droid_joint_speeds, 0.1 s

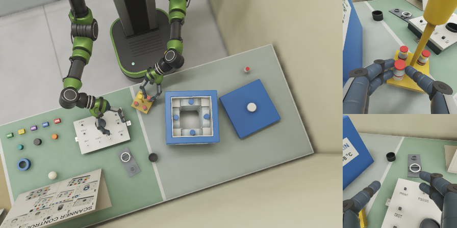R joints 22 15 91 65 -96 40, 667 -273 150, 77 29 -58, 35 -94 0, 69, tips 0 -44 146, 12 43 147, -12 42 147. L joints -21 3 93 58 -67 45, 563 -85 64, 66 -47 -59, -58 -82 0, 17, tips 0 17 145, 12 -16 146, -12 -18 147. Torso joints 607. Base. Camera 858 -70 1350, -14 5 -99, 30 96 1

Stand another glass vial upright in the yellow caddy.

[0.00, 0.00, 0.00, 0.00, 0.00, 0.00, 0.45, 0.000, 0.000, 0.000, 0.000, 0.000, 0.000, 0.000, 0.000, 0.000, 0.01, 0.00, -0.06, 0.03, 0.02, -0.06, 0.98, 0.000, 0.000, 0.000, 0.000, 0.000, 0.000, 0.000, 0.000, 0.000, 0.000, 0.000, 0.000, 0.00]
